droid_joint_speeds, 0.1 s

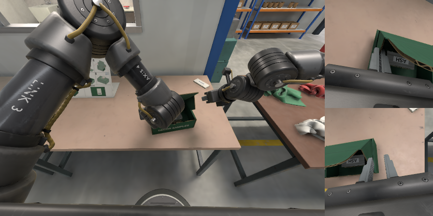R joints 111 42 -108 131 -63 -29 -23, 547 -212 218, 62 19 -76, 29 -96 0, 26. L joints 118 -15 -127 121 -76 -24 60, 513 61 162, 69 15 -70, 24 -97 3, 2. Torso joints 713. Base. Head 1 48. Camera 129 -1 607, 67 1 -74, 2 -100 0

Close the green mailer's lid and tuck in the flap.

[0.24, 0.01, 0.26, -0.69, 0.05, 1.40, -1.41, 0.84, 0.00, -0.01, 0.01, -0.02, 0.00, 0.01, -0.01, 1.00, -0.001, 0.000, 0.000, 0.00, 0.00, 0.00]
